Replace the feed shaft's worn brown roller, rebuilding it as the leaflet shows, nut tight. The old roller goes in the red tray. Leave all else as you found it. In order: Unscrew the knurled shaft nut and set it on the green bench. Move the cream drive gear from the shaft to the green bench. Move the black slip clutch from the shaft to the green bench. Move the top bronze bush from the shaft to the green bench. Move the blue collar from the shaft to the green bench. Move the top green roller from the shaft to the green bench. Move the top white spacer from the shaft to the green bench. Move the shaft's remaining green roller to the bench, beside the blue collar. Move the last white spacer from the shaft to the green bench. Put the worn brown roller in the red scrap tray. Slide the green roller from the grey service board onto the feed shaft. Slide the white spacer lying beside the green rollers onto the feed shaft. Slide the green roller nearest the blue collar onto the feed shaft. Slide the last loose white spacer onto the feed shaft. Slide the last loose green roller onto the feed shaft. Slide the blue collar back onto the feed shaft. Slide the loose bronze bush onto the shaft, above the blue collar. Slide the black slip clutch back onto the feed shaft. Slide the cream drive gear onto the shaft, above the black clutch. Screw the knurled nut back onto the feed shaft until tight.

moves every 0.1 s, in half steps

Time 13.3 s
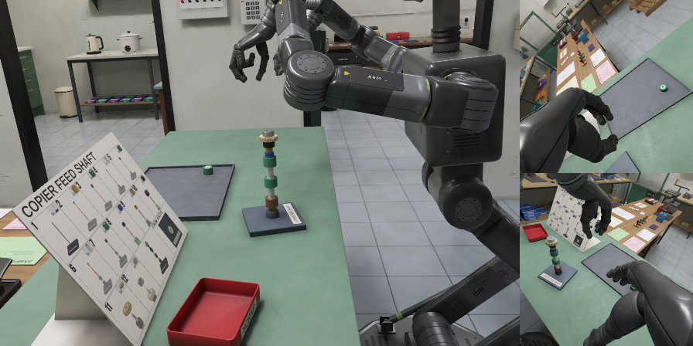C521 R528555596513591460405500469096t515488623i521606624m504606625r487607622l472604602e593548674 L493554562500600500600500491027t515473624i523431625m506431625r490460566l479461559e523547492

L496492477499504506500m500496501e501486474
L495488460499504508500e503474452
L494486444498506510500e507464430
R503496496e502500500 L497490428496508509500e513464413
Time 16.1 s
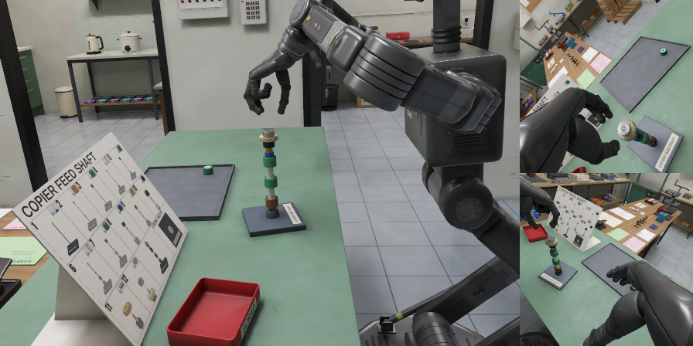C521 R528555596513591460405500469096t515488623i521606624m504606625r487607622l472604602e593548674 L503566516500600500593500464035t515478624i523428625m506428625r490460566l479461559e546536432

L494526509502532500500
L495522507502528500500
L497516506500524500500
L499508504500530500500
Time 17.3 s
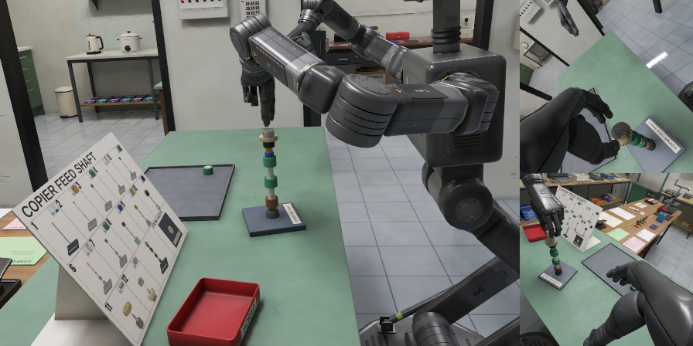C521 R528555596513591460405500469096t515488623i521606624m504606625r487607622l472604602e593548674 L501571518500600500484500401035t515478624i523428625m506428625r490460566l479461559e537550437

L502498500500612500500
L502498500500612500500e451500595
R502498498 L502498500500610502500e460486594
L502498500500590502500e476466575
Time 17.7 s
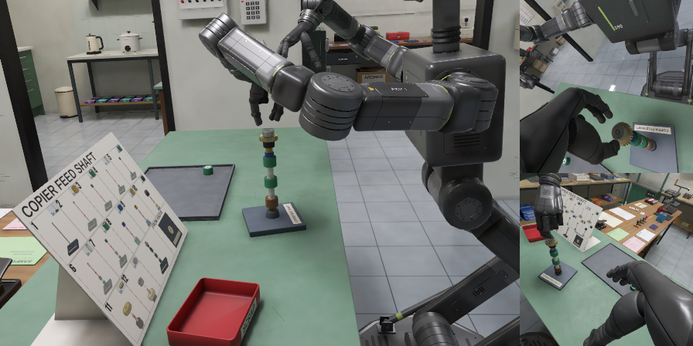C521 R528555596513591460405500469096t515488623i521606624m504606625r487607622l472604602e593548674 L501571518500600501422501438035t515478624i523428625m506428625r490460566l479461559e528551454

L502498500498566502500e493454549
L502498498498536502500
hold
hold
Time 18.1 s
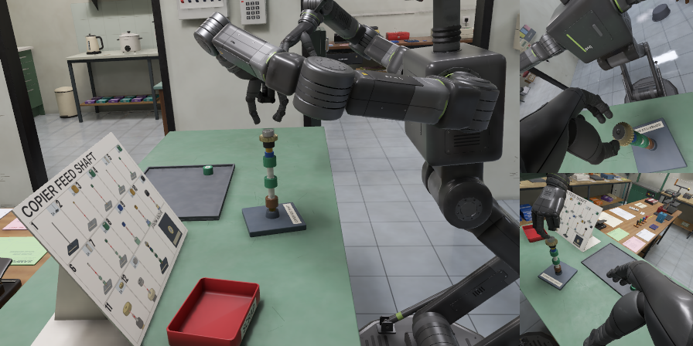C521 R528555596513591460405500469096t515488623i521606624m504606625r487607622l472604602e593548674 L501571519500600500406500465035t515478624i523428625m506428625r490460566l479461559e526545461

L501498496
hold
hold
hold
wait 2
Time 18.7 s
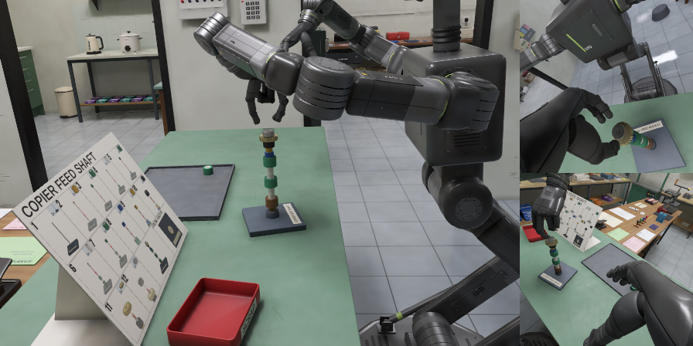C521 R528555596513591460405500469096t515488623i521606624m504606625r487607622l472604602e593548674 L501571518500600500407500464035t515478624i523428625m506428625r490460566l479461559e526545461

L503498496500486500500e507494485
L503498496500470500500
L503498494500448500500
L503498494502432500500
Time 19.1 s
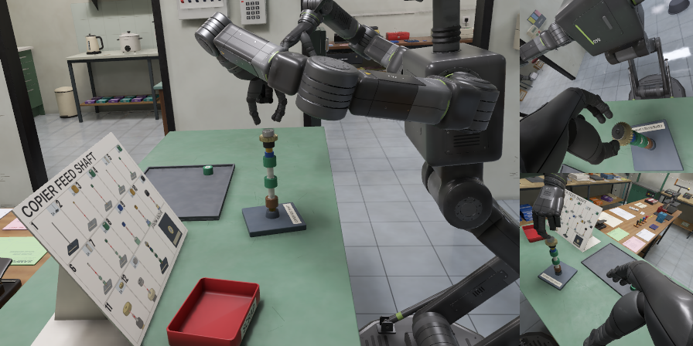C521 R528555596513591460405500469096t515488623i521606624m504606625r487607622l472604602e593548674 L501571518500600499414499448035t515478624i523428625m506428625r490460566l479461559e528545457

L503498494502422500500e530500430
L503496496502422500500
L504496499502436500500
L502498498502454500500
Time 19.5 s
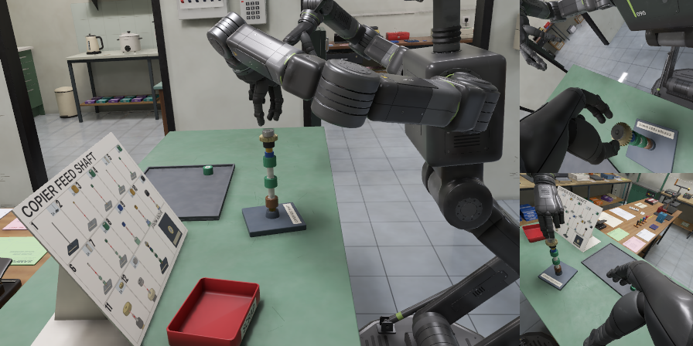C521 R528555596513591460405500469096t515488623i521606624m504606625r487607622l472604602e593548674 L501571518500600500449500414035t515478624i523428625m506428625r490460566l479461559e534545444

L502498498500474500500
hold
hold
hold
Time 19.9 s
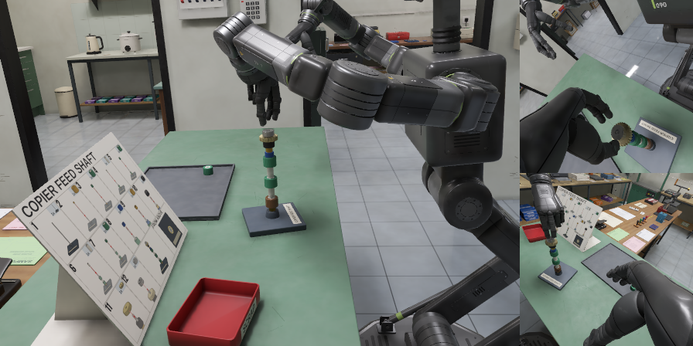C521 R528555596513591460405500469096t515488623i521606624m504606625r487607622l472604602e593548674 L501571518500600500460500409035t515478624i523428625m506428625r490460566l479461559e536545441

L502510498t500499500i500501500m500501500e505496497
L501520496e501502494
L501530496
L500534498
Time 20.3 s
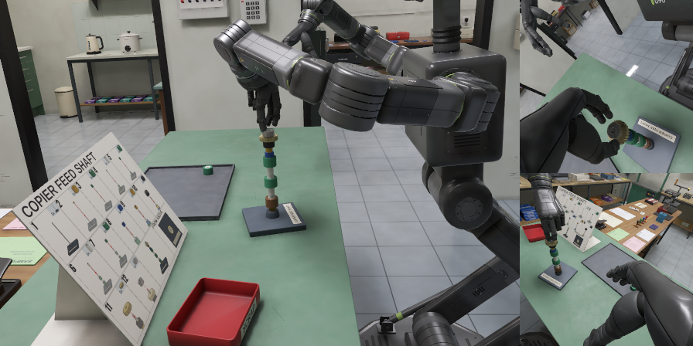C521 R528555596513591460405500469096t515488623i521606624m504606625r487607622l472604602e593548674 L501575518500600500459500409033t515478624i523429625m506429625r490460566l479461559e536545441

L500532498
L502524498
L502512498
hold
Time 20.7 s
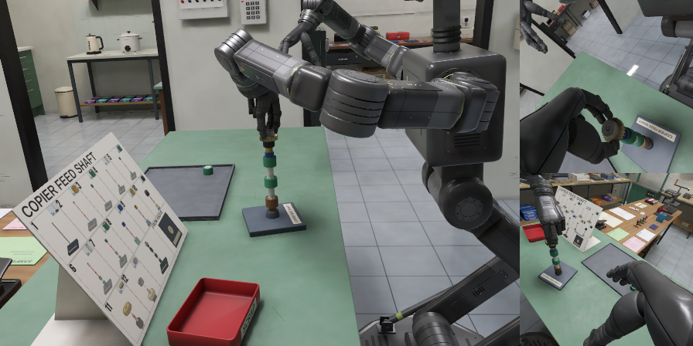C521 R528555596513591460405500469096t515488623i521606624m504606625r487607622l472604602e593548674 L501579518500600500459500409033t515477624i523429625m506430624r490460566l479461559e536548440

L502504498
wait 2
L501500496m501498502
L500496498t501499500
L500494498m501498502
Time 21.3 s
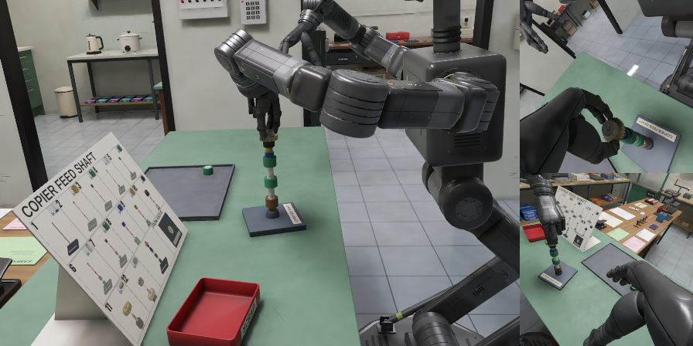C521 R528555596513591460405500469096t515488623i521606624m504606625r487607622l472604602e593548674 L501579518500600500459500409033t515477624i523429625m507430625r490460566l479461559e536548440

Lm500498501
hold
hold
Lt500495500i500506500m500506500
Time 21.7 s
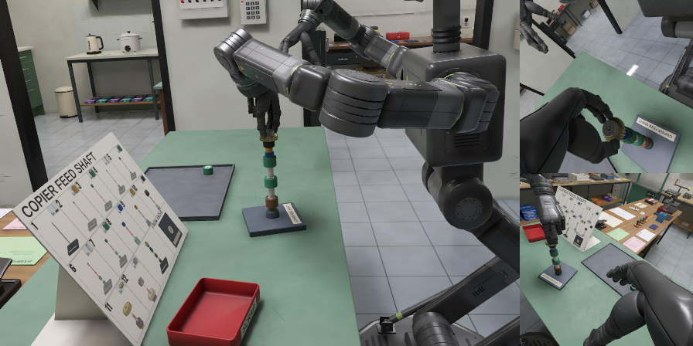C521 R528555596513591460405500469096t515488623i521606624m504606625r487607622l472604602e593548674 L501579518500600500459500409033t515477625i523429625m507429626r490460566l479461559e536548440

Li500510500
Lt500495500i500505500m500507499
Lt500495500i500500499m500506500
Lt500495499i500505499m500504499
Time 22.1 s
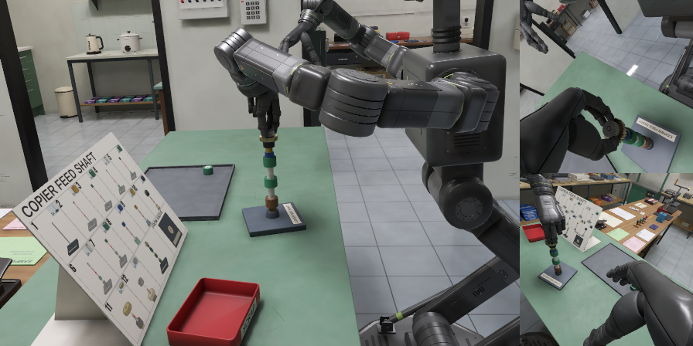C521 R528555596513591460405500469096t515488623i521606624m504606625r487607622l472604602e593548674 L501579518500600500459500409023t515472625i524433625m507435626r490460566l479461559e536548440

Lt501483495i499511497m499508496r500500498l500500498
Lt502477492i498515496m499511494r500500497l501500497
Lt502477491m499512494r500500497
Lt502479493m500511496r500500497l501499497
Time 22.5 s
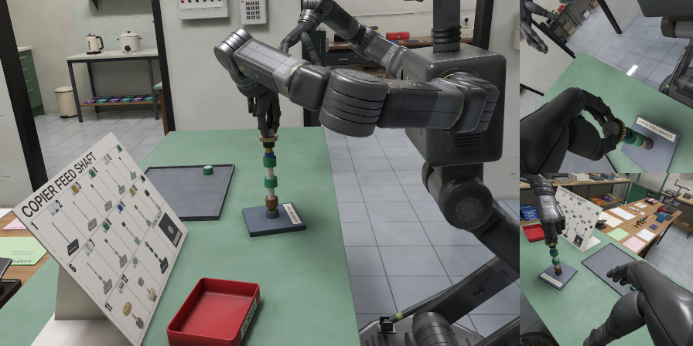C521 R528555596513591460405500469096t515488623i521606624m504606625r487607622l472604602e593548674 L501579518500600500459500409020t515470624i524435626m506436625r490460563l479461557e536548440

Lr500500497
Lt503479493r500500497l500500498
Lr500500497l500500498
hold
Lr500499497l500499498
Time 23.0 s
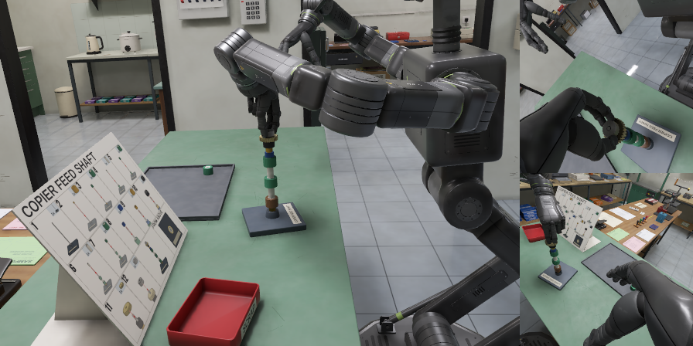C521 R528555596513591460405500469096t515488623i521606624m504606625r487607622l472604602e593548674 L501579518500600500459500409020t515471624i524435625m507436625r490460560l479460554e536548440

hold
hold
L503498496500488500500r499499499l500499499
L503498496500476500500
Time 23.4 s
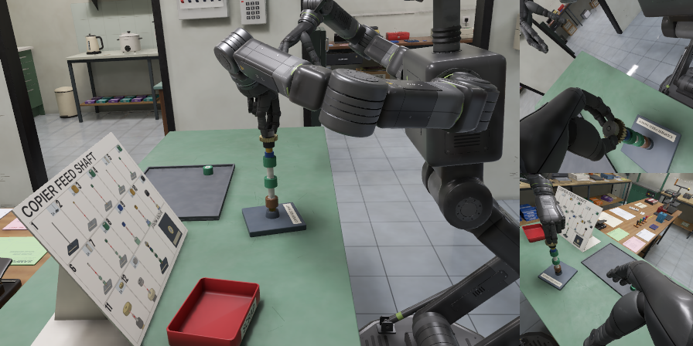C521 R528555596513591460405500469096t515488623i521606624m504606625r487607622l472604602e593548674 L501579518500600500461500408020t515471624i524435625m507436625r490459557l479459552e536548440

L503498496500458500500
L503498496500442500500t505477492m499512495r500498499e530488461
L503498496500434500500t507474490i497515495m499513494
L502498498502432502500t508471488i497516494m499515493
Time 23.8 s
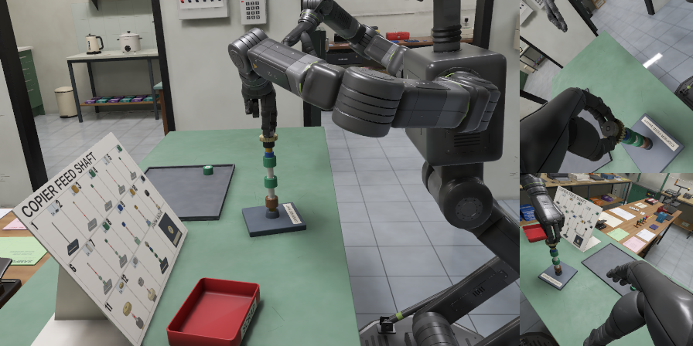C521 R528555596513591460405500469096t515488623i521606624m504606625r487607622l472604602e594547674 L501579518501600499494500400019t512470624i524437625m507435626r490457556l478458551e541546433

L500500498502432502500t509470487i497516494m499516492e535480468
L498498498502434502500t511471488
L496498497500444500500t514471488i497514495m498518492
L496498497500458500500
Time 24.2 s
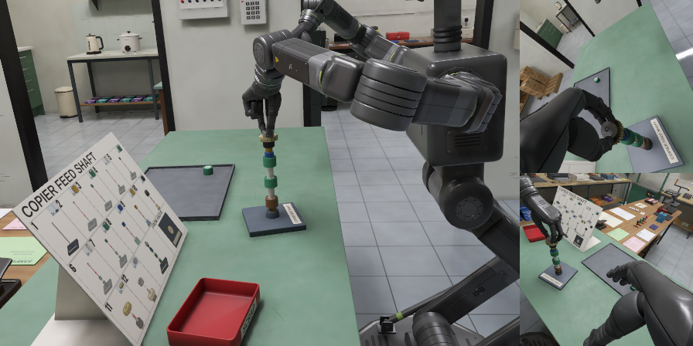C521 R528555596513591460405500469096t515488623i521606624m504606625r487607622l472604602e593548674 L502579518500600500530500405017t508469623i525439625m507434625r490457556l478458551e547543428

L496498497500476500500t516471488
L496498497
Li496517494m500515493
hold
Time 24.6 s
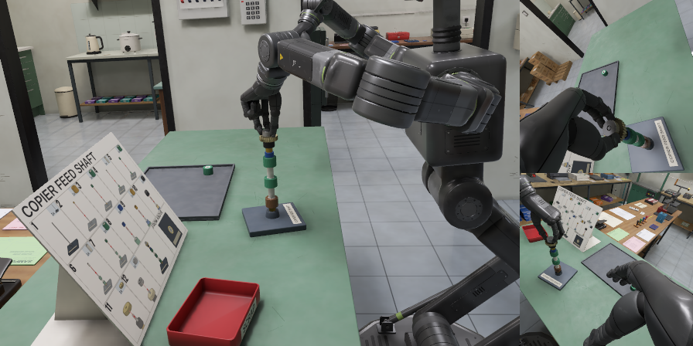C521 R528555596513591460405500469096t515488623i521606624m504606625r487607622l472604602e593548674 L501579518500600500544500410018t519470624i524436626m505438625r490457556l478458551e548542428

Lt502471488i497519493m501512495
hold
Lt500471488
hold
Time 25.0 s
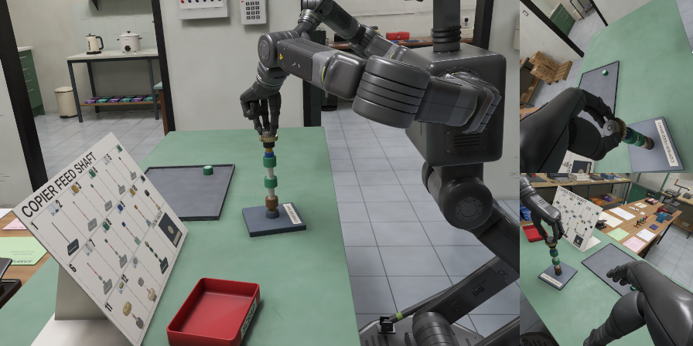C521 R528555596513591460405500469096t515488623i521606624m504606625r487607622l472604602e593548674 L501579518500600500544500410018t521470624i525435626m505438625r490457556l478458551e548541428

L504498501500496500500
L504500499500480500500t499471488m500512494
L504500499500460500500
L504500499498432500500
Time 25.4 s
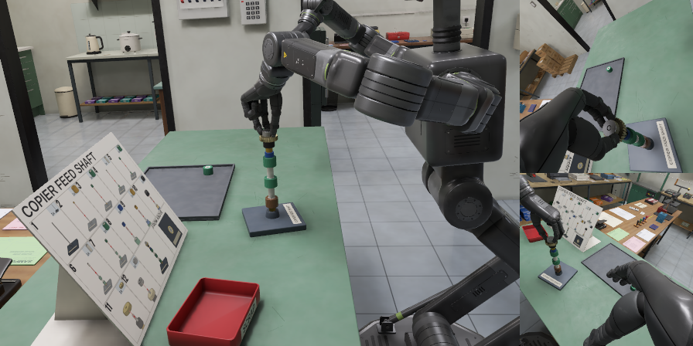C521 R528555596513591460405500469096t515488623i521606624m504606625r487607622l472604602e593548674 L501579518500600500551500414018t518469624i525436626m505437625r490457556l478458551e548540428

L502498500498410500500t502472489
L500498500500400500500t502475490i496517494m500512494
L500498498500396500500t503472488i496518493m500514493
L500498498502396500500
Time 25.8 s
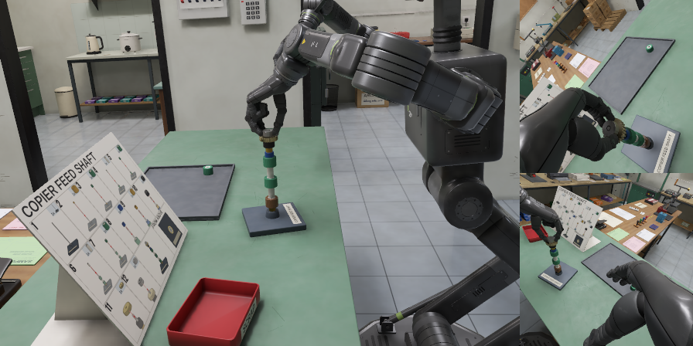C521 R528555596513591460405500469096t515488623i521606624m504606625r487607622l472604602e593548674 L501579518500600500589500455018t516470624i524436625m505436625r490457556l478458551e547532432

L498498498500394500500m500514494
L498498498502396500500t503471488
L498498498500394500500
L500498498502396500500
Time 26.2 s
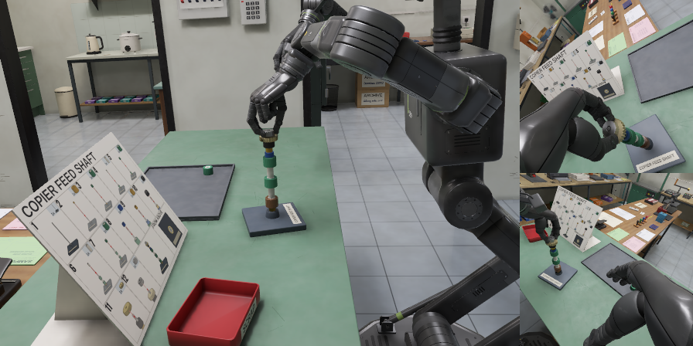C521 R528555596513591460405500469096t515488623i521606624m504606625r487607622l472604602e593548674 L501579518500600501597500523018t516470624i524437625m506437625r490457556l478458551e541524447

L500498498502396500500
L501500496502396500500
L501500496500408500500
L501498496500434500500
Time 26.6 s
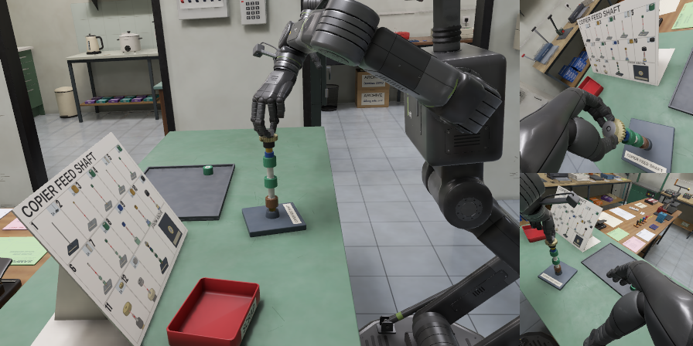C521 R528555597513591460405500469096t515488623i521606624m504606625r487607622l472604602e593548674 L501579518498600501555500583018t515470624i524437625m506437625r490457556l478458551e535521463

L501498496500454498500
L501500496502464498500
L503500496502464500500
L503500496502464500500
